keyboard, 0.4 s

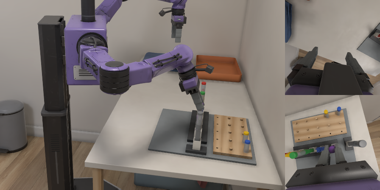R 248 537 1219, 42 90 -8, -21 1 -98, 20. L 195 403 1796, 0 100 0, 11 0 -99, 94. Base. Camera 1506, 1 38 92, 100 -4 0

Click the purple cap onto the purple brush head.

R> a1 r7 x20
